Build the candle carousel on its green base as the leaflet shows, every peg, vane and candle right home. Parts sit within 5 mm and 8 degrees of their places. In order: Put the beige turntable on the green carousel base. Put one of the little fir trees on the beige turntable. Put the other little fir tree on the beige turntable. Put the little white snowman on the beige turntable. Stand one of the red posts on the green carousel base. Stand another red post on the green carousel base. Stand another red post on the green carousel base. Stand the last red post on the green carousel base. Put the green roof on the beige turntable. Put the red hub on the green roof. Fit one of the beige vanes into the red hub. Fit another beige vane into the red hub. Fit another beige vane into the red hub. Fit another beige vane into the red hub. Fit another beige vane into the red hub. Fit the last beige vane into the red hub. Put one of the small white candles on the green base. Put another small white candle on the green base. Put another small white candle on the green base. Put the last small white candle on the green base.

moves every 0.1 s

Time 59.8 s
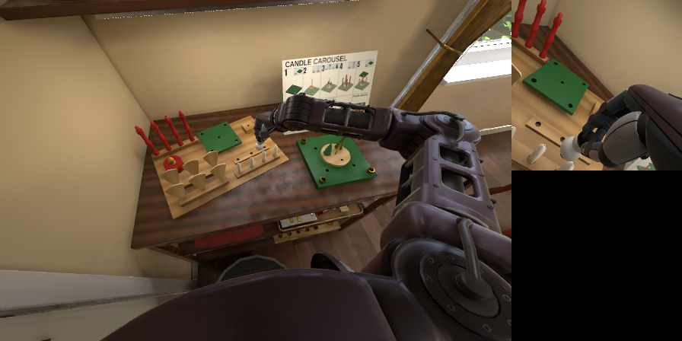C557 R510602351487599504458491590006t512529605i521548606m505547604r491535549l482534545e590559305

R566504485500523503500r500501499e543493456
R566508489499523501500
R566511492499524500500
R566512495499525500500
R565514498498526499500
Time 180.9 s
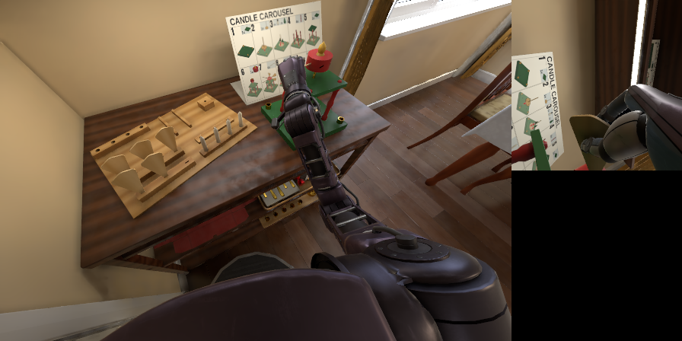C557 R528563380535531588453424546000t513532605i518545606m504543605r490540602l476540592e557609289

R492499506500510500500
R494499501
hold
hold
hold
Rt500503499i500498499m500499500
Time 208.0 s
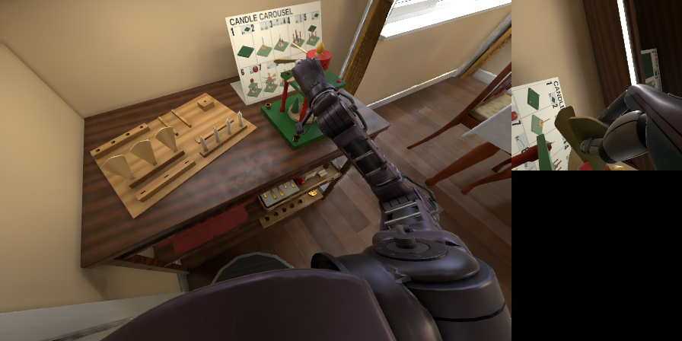C557 R532563375509539591446425538000t513531605i517543606m503543605r489540603l477540592e585595288

R482499517500526500500
R485498516500523500500
R488498513500518499500e457505518
R491499506501510499500e476501510
R494499501501504500500
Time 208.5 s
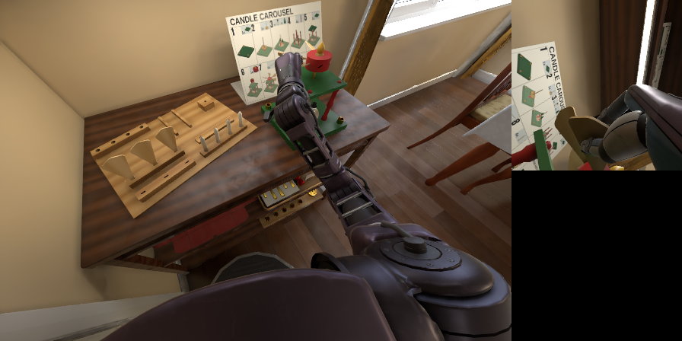C557 R527563381539540583461425554000t513531605i518543606m503543605r490540603l477540592e561602297

hold
hold
hold
hold
R499499499
R498498498
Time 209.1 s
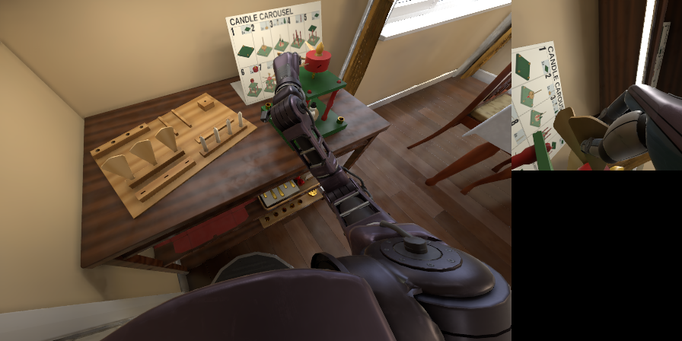C557 R526563381539539583462425554000t513531605i518544606m503543605r490540603l477540592e560602298

hold
hold
hold
Rt500506498i500498499r500499499
Rt500502499i500499500
Rt500499500i500501500m500501500r500501500l500501500
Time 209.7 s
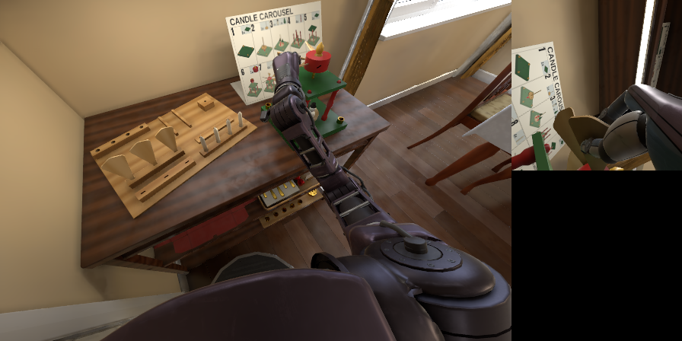C557 R526562381539539583462425554000t513530605i518543606m503543605r489540603l477540592e560602298

Rt500497500i500504501m500504500r500503500l500504500
Rt500496500i500506501m500506500r500505500
Rt500489499i500518500m500512500r500515500l500518500
Rt500492499i500510499
Rt500496499i500509498r500510499
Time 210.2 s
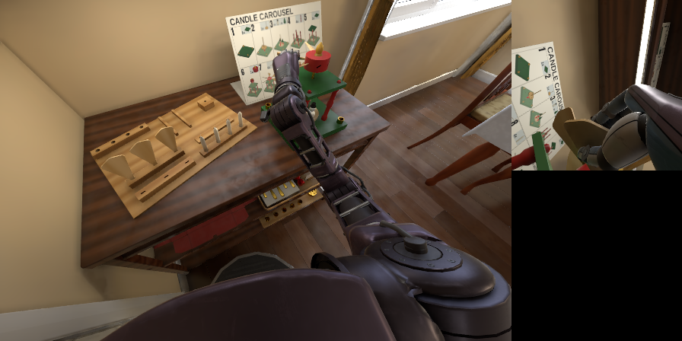C557 R526562381539539583462425554020t513521605i517554606m503554605r489552603l477554592e560602298

Ri500503499r500505499
Rt500501500i500502500
hold
hold
R490500495t500501500
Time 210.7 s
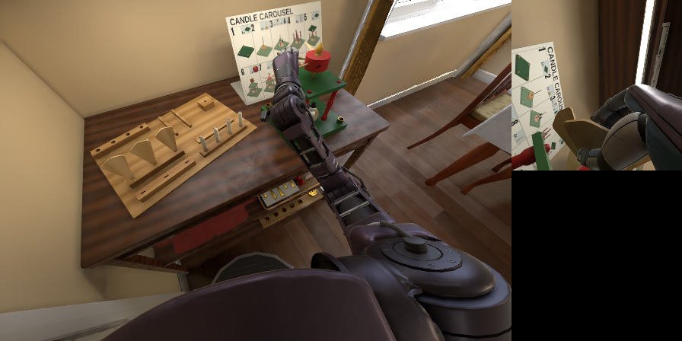C557 R526562381539539583462425554023t513521604i517557605m503556605r489557602l477559592e560602298

R481500490t500499500m500502500r500501500l500501500
R472500486t500499500
R469501484499498501500
R471505485498491503500
R474510487496484507500
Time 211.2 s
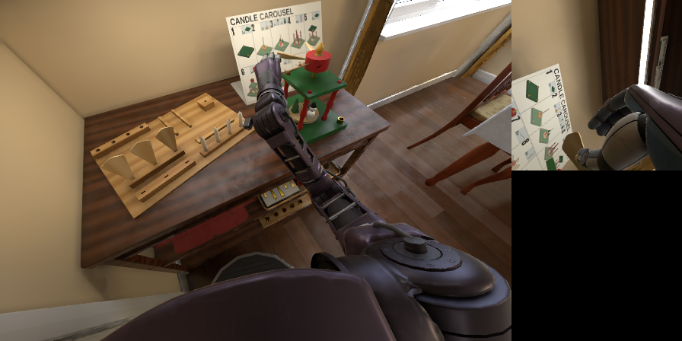C557 R513564375532542585460425552024t513521604i517557605m503558605r489558602l477560592e552604297

R475517488493478510500
R471522488491474512500e520502491
R466525487489472512500
R463524486487473513500
R461522486485474512500
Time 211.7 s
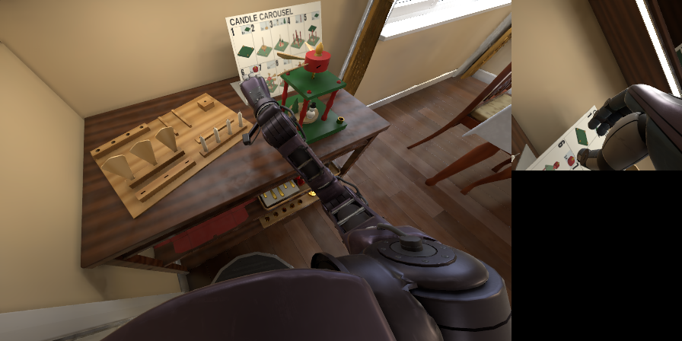C557 R495575369485558580454424547024t513521604i517557605m503558605r489558602l477560592e559606294

R458519485483475512500
R455514485481476511500
R453510484479477510500
R451504483477478509500
R449500482475480507500
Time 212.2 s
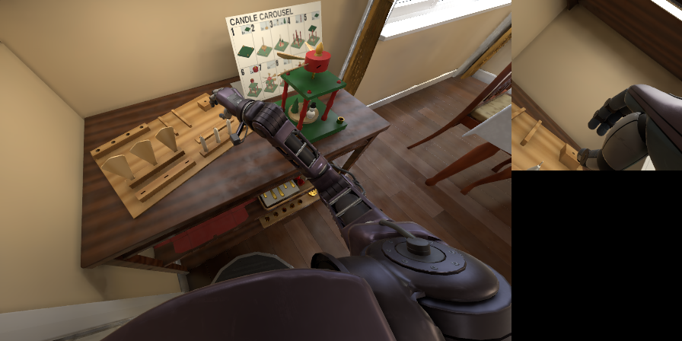C557 R472582360449574544448433553024t513521604i517557605m503558605r489558602l477560592e557601300

R448496482474481506500
R448493482473483504500
R450490482471484502500
R452489482471486500500e463471523
R455491484472487499500e467468521
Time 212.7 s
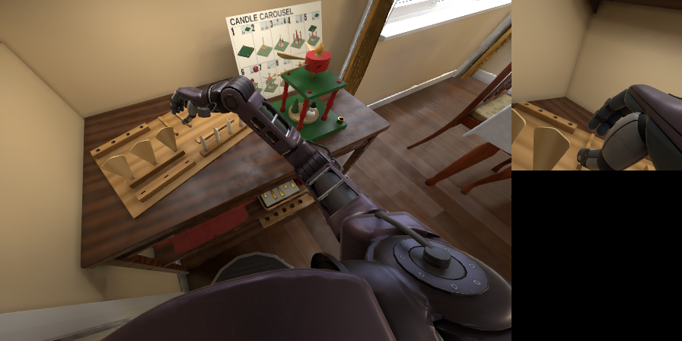C557 R447578350440580491434458563024t513521604i517557605m503558605r489558602l477560592e541590311

R461494486473489498500
R469498489476491498500
R477503491480493497500
R486508495485495497500
R493511498488496498500
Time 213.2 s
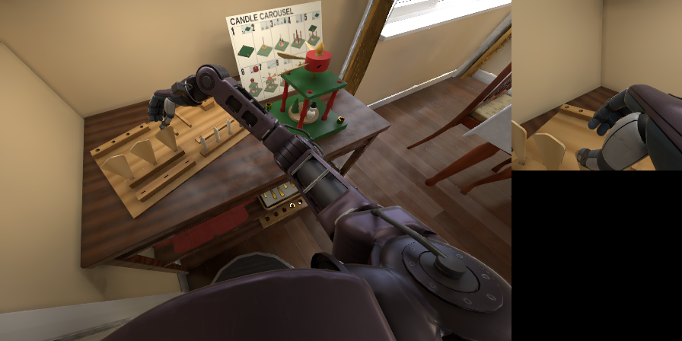C557 R435579345447572455425484564024t513521604i517557605m503558605r489558602l477560592e527580315

R498508499
R499503499
hold
R500499499500500499500
hold
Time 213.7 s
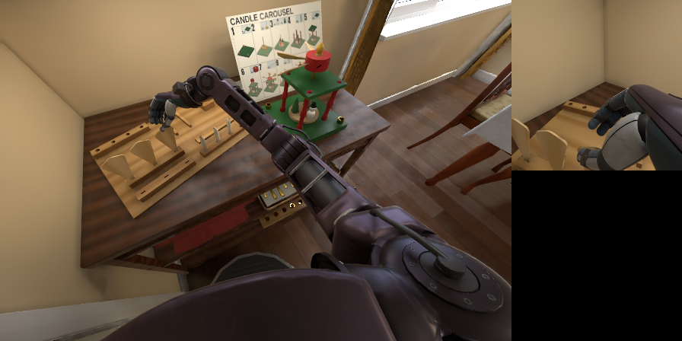C557 R435581345448571452424487563024t513521604i517557605m503558605r489558602l477560592e525580315

hold
R499500499
R498503500499501499500
R496509502498501498500
R496518503498501497500
R498526501499500498500
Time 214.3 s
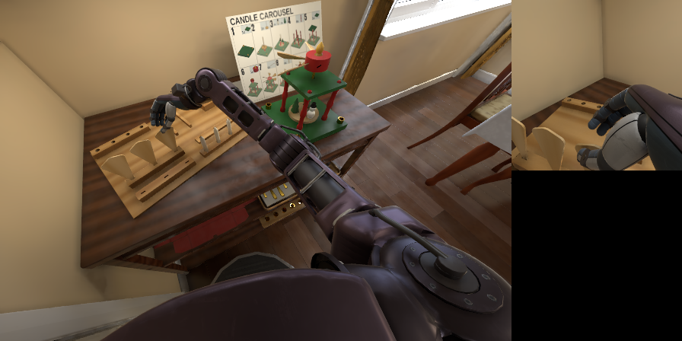C557 R434584346449571451424491564024t513521604i517557605m503558605r489558602l477560592e524580315

R500528499t500505500i500495500m500496500r500496500l500495500
R500524498
R500515499i500494500m500496500r500496500l500495500
R500507499t500504500i500494500m500496500r500496500l500494500
R500502499t500503500i500494500m500496500r500496500l500494500
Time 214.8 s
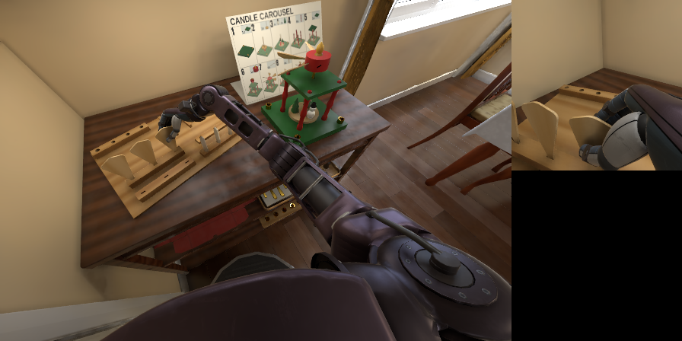C557 R434594346450571450424491564013t513526604i517551606m503553605r489554602l477553592e524585312

Rt500503500i500494500m500496500r500496500l500494499
Rt500504500i500494500m500496500r500495500l500493499
Rt500504500i500495499m500496500r500496500
Rt500504500i500496499m500495500r500495500
Rt500499500m500495500r500495500
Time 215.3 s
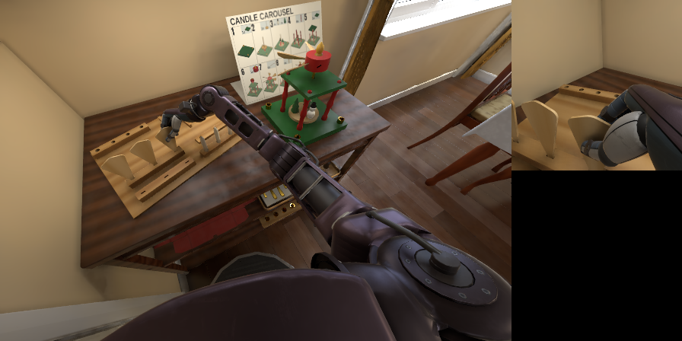C557 R434594346450571450424491564003t513530605i518544606m503547605r489547602l477544591e524585312

R499495499i500499500m500495500r500495500
R499486499t500504499i500497499m500501500r500494500l500497500
R499479499t500509498i500497499m500501500
R499477499t500508498i500496498
R499482499i499495498m500500499l500498500
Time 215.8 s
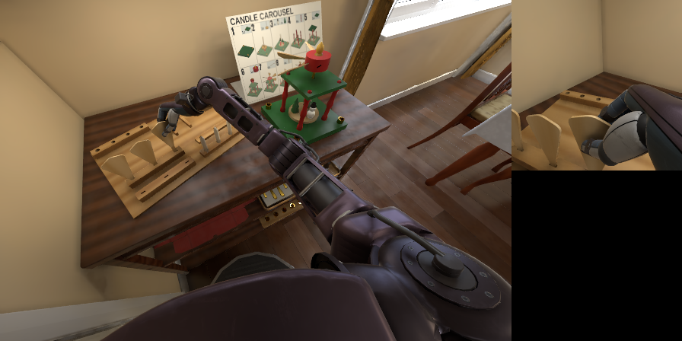C557 R434588346450571450424491564001t513531604i518544606m503545605r489541603l477541591e524582314

R499490499r501498499
hold
hold
hold
R502493499502502502500
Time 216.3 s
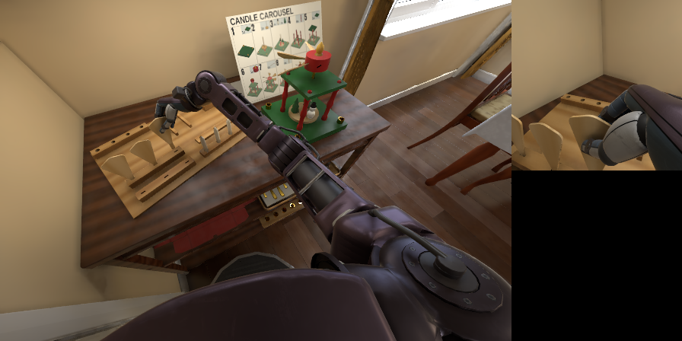C557 R434586346450571450424491564001t513531604i517544606m503545604r490540602l477540591e523580314

R505487499505504503500
R513484500510508506500
R521484501515512509500e534517496
R531485501519514512500e549518495
R539487501521515513500e553520490
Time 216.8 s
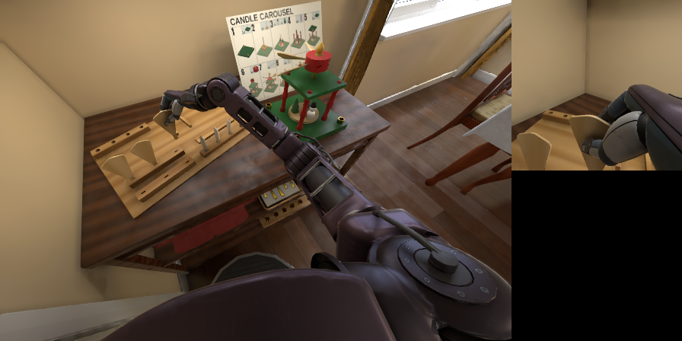C557 R441579347435572474437469571001t513531604i517544606m503545604r490540602l477540591e536586313

R546490501523514512500e551525482
R550492501524514511500e547528474
R554494502526513510500
R558495503527512508500
R562496504527511505500
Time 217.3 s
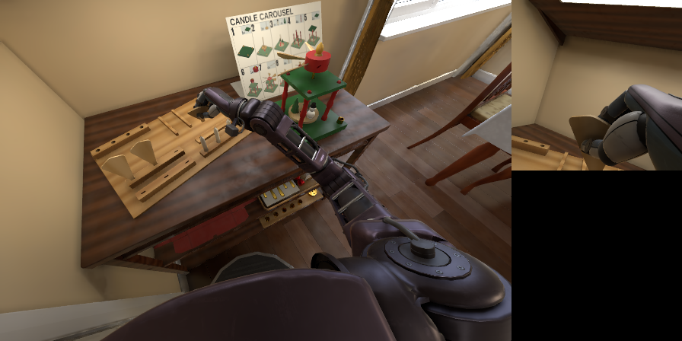C557 R467574350422560519462431562001t513531604i517544606m503545604r490540602l477540591e561598301

R563496504527510503500
R563496504527508499500
R565495504527507496500
R565494504526505493500
R565494504525504490500
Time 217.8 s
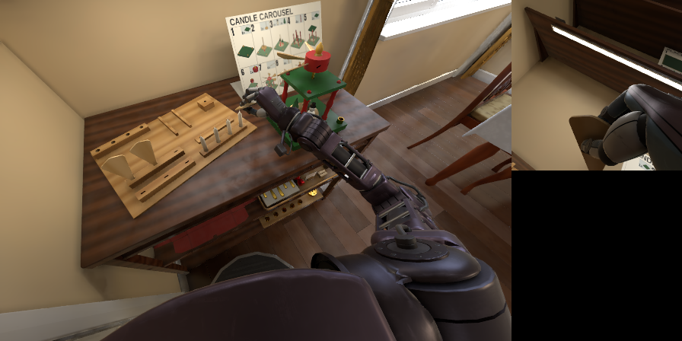C557 R498571353428545553466411529001t513531604i517543606m503545604r490540602l477540591e589593286

R565492504524503487500
R564490504523502484500
R564488504521501481500
R562486504519501479500
R556484504513501484500
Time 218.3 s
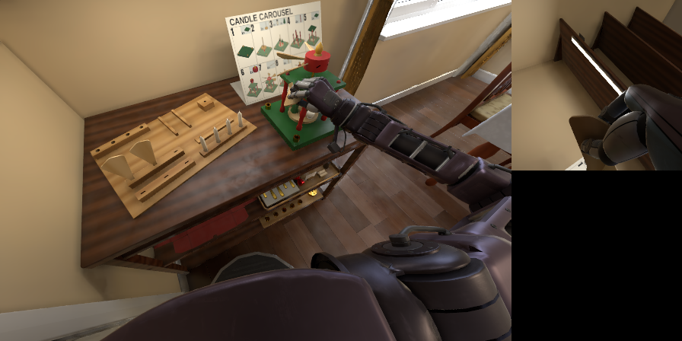C557 R530566354441539570442419497001t513531604i517543606m503545604r490540602l477540591e611562274

R548484506508500491500
R536487509
R523492511
R512496509
hold
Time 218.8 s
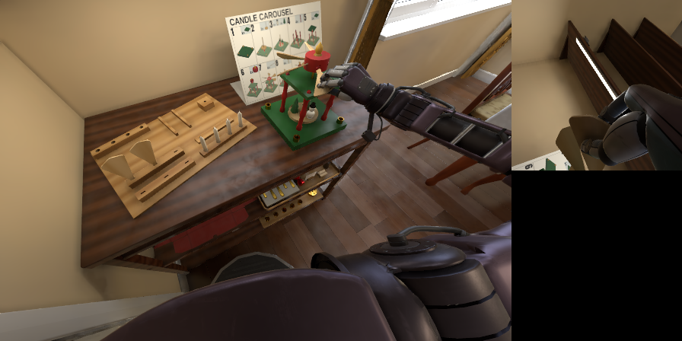C557 R546561357444539573436424491001t513531604i517543606m503545604r490540602l477540591e614549270

hold
hold
hold
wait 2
R499500501
hold
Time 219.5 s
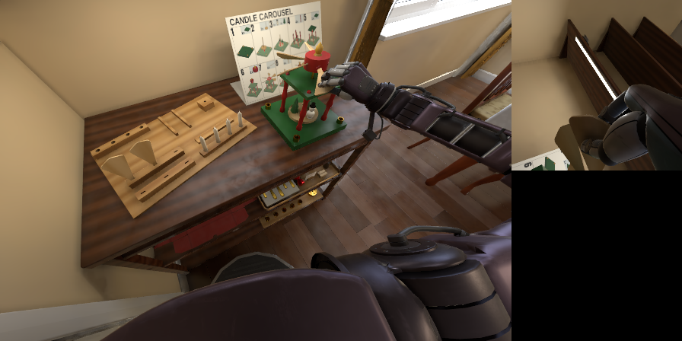C557 R546561358444539573436424491001t513531604i517543606m503545604r490540602l477540591e614550270

hold
hold
R498499503499500498500
R498498506499500497500
R499498508
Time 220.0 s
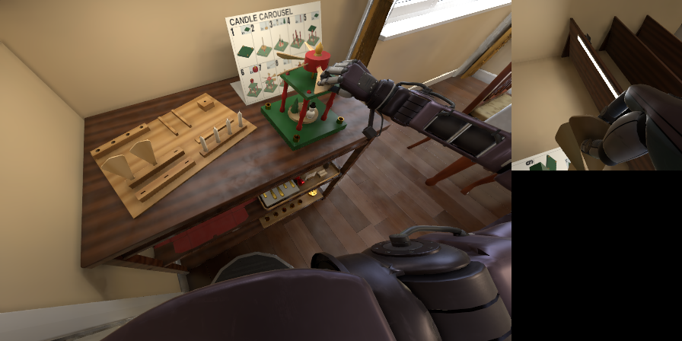C557 R546560360445541573434425492001t513531604i517543606m503545604r490540602l477540591e613552271

R499499507500501499500
R499500507
R499500506
R499500504
hold
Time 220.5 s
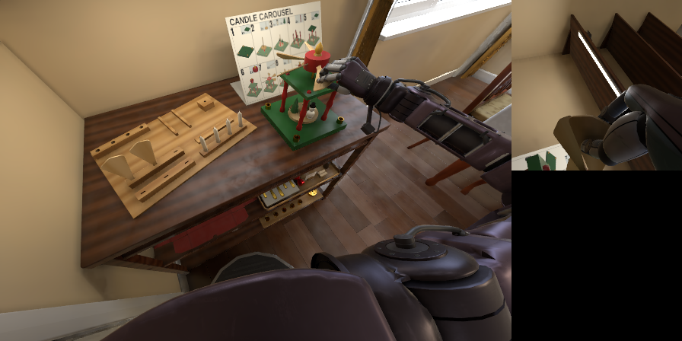C557 R546561362446541573434426493001t513531604i517543606m503545604r490540602l477540591e612556273

hold
hold
hold
R500500505500499499500
R501500510500498499500
R501500513501498499500
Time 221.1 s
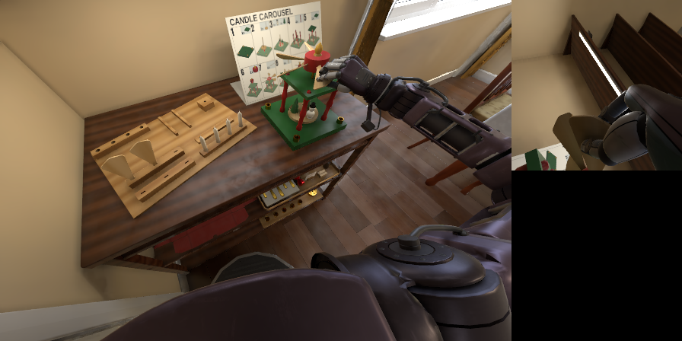C557 R547561365445542572433426491001t513531604i517543606m503545604r490540602l477540591e611557275

R500502512
R497504506504503502500
R492506500507508505500
R485505499507516504500
R479503501503523502500
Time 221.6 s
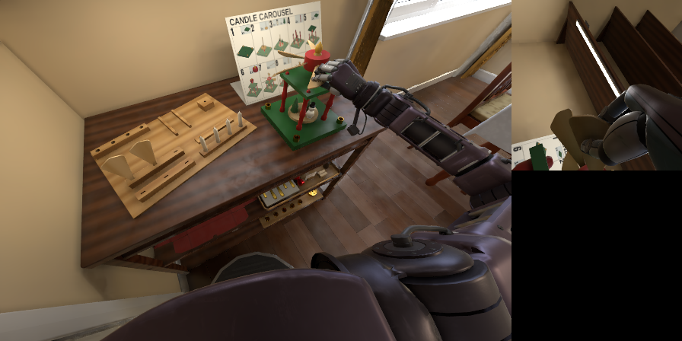C557 R543562368454533583435424495001t513531604i517543606m503545604r490540602l477540591e609564276

R476501504501526500500
R476501506500526500500
R477500509500526499500e467551515
R478499511500527500500e459549521
R479498513500527500500e450546526
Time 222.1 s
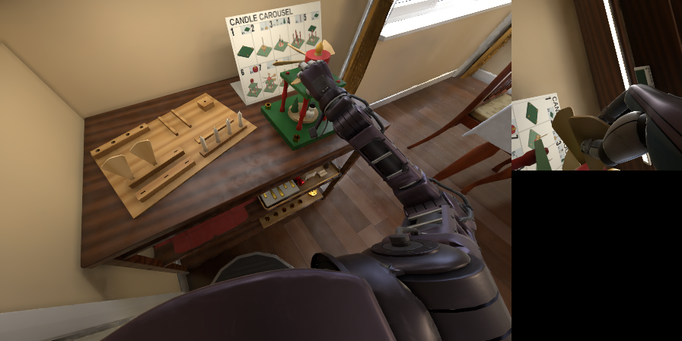C557 R534563372495534594439424524001t513531604i517543606m503545604r490540602l477540591e597587280

R479499514500527500500e442542528
R480499516500526500500
R482499517501526500500
R486499515501522500500
R489499512500518500500
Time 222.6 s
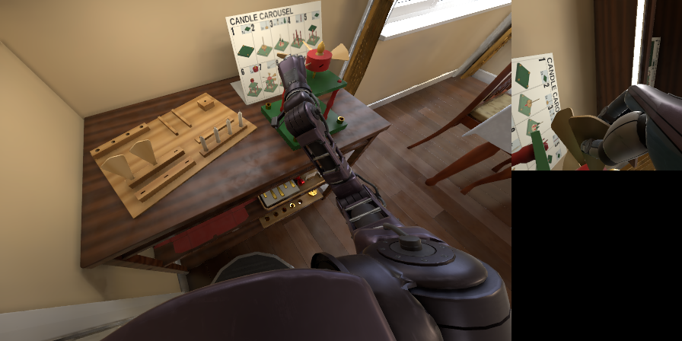C557 R528563380533534588454424546001t513531604i517543606m503545604r490540602l477540591e568603293

R492499506500511500500
R494499501
hold
R498499499
hold
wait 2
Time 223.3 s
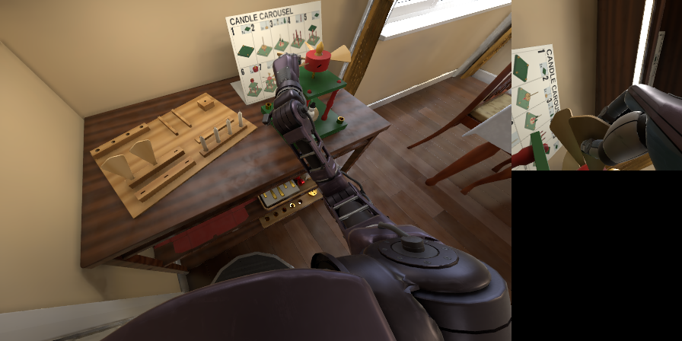C557 R526562381539534586458424549001t513531604i517543606m503545604r490540602l477540591e560604295

hold
hold
R499499498
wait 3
Rt500503499i500498499r500499500
Rt501500500i500499500r500499500
Rt500498500i500502500m500502500r500502500l500502500
Rt500496500i500504500m500505500r500504500l499504500
Rt500490500i500514500m500510501r500515500l499511500
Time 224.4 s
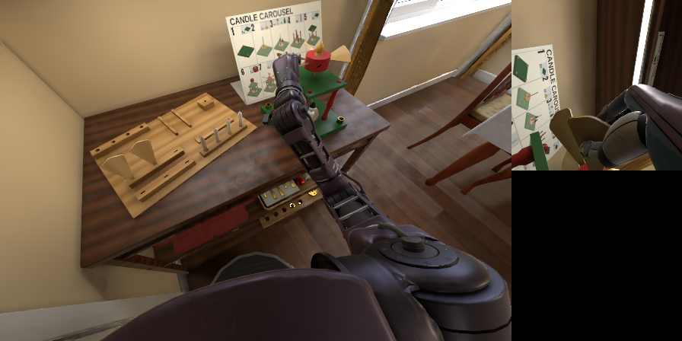C557 R526562381539534586458424549007t513528605i517546606m503548604r490543602l476543591e560604295

Rt500492500i500513500m500509501r500513500l499515501
Rt500496500i500508500m500507501r500508499l500513500
Rr500506500
Rl501504500
Rr500503500
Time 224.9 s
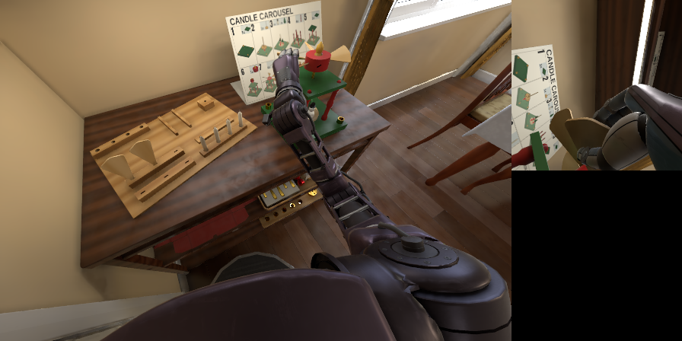C557 R526562381539534586458424549022t513522605i517557606m503556605r489557602l476559592e560604295

hold
hold
R491500495
R482500490t500499500i500501500m500501500r500501500l500501500
R473501486
R471501484500498500500
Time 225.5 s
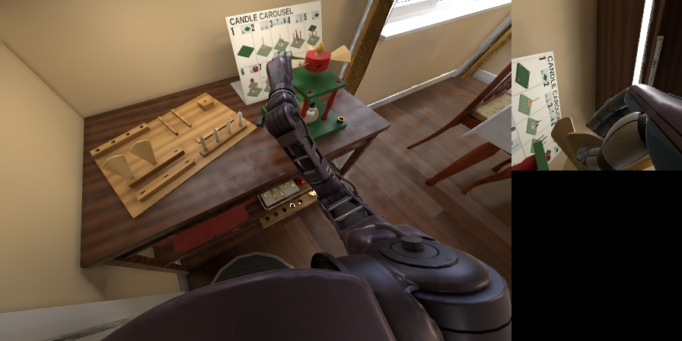C557 R521563378539534586458424549023t513521605i517557606m503557605r489558602l477559592e555606295

R474502487500492502500
R480502491499485505500
R480505493498479508500e519497497
R474507492496476509500
R466508491493474510500
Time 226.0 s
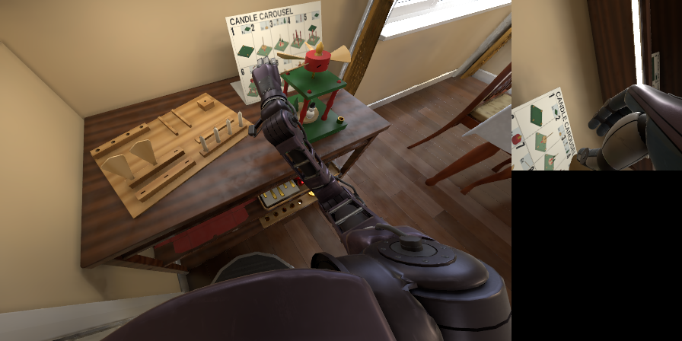C557 R508565373513538591453421540024t513521605i517558606m503557605r489558602l477560592e558606293

R461508489490473510500
R457509487487474510500
R454510485485476510500
R451509482482477509500
R449509480479478508500
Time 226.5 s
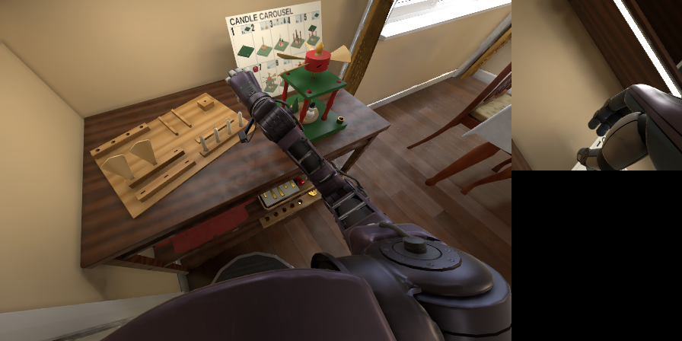C557 R485570367468556577451421537024t513521605i517558606m503557605r489558602l477560592e559602298

R449508479477479507500
R449508478475481505500
R448507477474483504500
R449507476473485503500
R450507476473486502500
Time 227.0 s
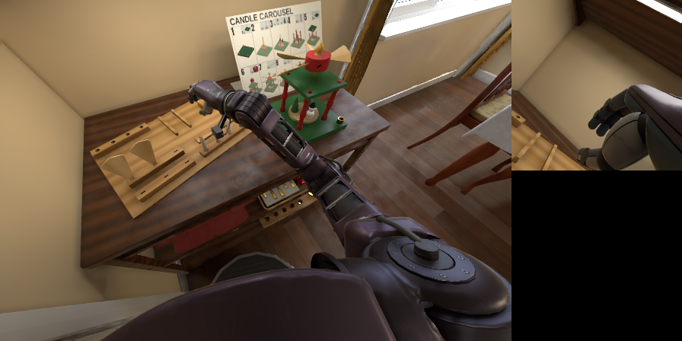C557 R459575355444576535444435552024t513521605i517558606m503557605r489558602l477560592e547596306

R452506475472486501500e468484514
R453506475472487500500e474476517
R455505475472488499500e477471518
R457505476472489498500e472475513
R459505477472490498500e466482506
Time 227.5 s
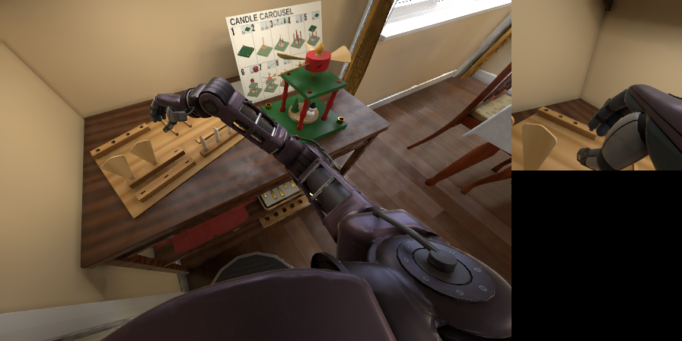C557 R437579341442580483431464563024t513521605i517558606m503557605r489558602l477560592e533586313

R464505479474492498500
R470504481478493497500
R477504484486495498500
R482503487493497499500e485495498
R489502492e494496500
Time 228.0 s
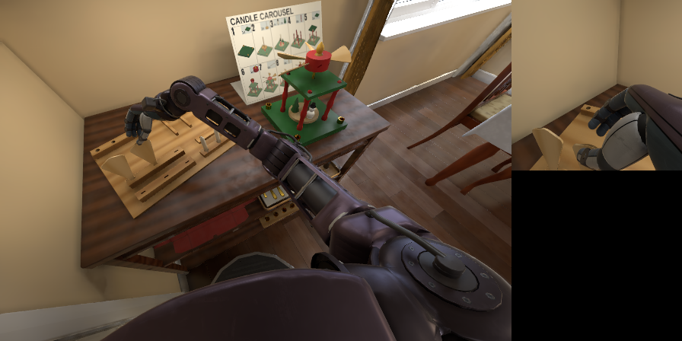C557 R423581332448571452424487563024t513521605i517558606m503557605r489558602l477560592e519581313

hold
hold
R500499499
hold
R499503500499500499500
R497508502496500498500e500494503
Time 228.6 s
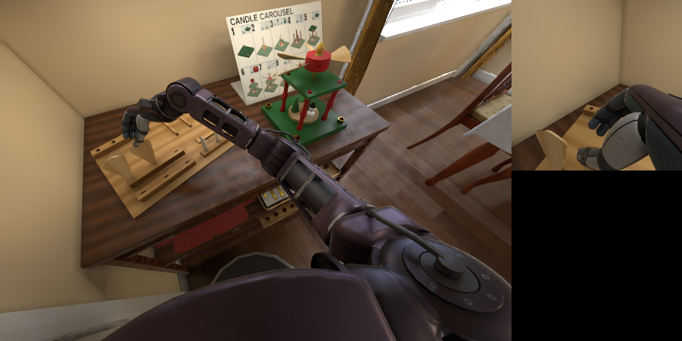C557 R422581331449571452424488563024t513521605i517558606m503557605r489558602l477560592e519581313

R497516503496501498500e501497502
R499525502498501498500e503505498
R500529500t500506500i500493500m500495500r500495500l500495500e503511495
R501525498
R500516498i500493500m500495500r500495500l500494500
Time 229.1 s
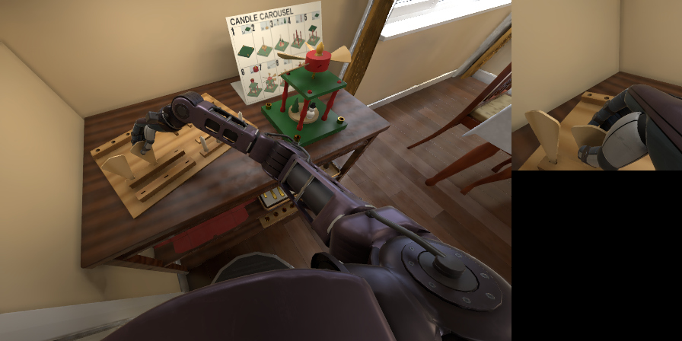C557 R421592332450570450424492564016t513525605i517553606m503554605r489555602l476556592e519582312

R500508499t500505500i500493500m500495500r500495500l500494500
Rt500505500i500493500m500495500r500495500l500494500
Rt499505500i500493499m500495500r500495500l501494500
Rt499505500i500494499m500494500r500495500l501494500
Rt500502500i500497500m500494500r500495500l500495500
